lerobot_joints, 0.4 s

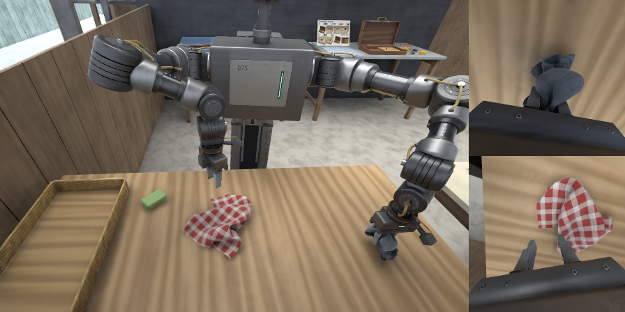R joints 109 19 -116 133 -63 -1 -105, 382 -144 129, 1 2 -100, 82 57 2, 43. L joints 99 44 -126 92 -60 6 -36, 531 392 40, 0 0 -100, 12 -99 0, 20. Torso joints 727. Base. Camera 966 -69 683, -79 -1 -61, -4 100 3
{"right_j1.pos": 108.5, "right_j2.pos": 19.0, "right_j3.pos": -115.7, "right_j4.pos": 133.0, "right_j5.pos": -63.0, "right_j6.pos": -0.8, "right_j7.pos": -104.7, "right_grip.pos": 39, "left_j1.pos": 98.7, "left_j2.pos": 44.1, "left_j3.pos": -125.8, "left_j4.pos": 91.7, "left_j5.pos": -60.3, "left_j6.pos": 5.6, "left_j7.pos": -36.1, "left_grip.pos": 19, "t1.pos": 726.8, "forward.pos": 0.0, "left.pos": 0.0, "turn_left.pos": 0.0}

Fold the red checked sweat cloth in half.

{"right_j1.pos": 102.1, "right_j2.pos": 18.9, "right_j3.pos": -118.9, "right_j4.pos": 134.5, "right_j5.pos": -62.4, "right_j6.pos": -9.8, "right_j7.pos": -141.4, "right_grip.pos": 39, "left_j1.pos": 95.7, "left_j2.pos": 43.5, "left_j3.pos": -125.9, "left_j4.pos": 89.9, "left_j5.pos": -58.2, "left_j6.pos": 4.3, "left_j7.pos": -36.8, "left_grip.pos": 58, "t1.pos": 726.9, "forward.pos": 0.0, "left.pos": 0.0, "turn_left.pos": 0.0}
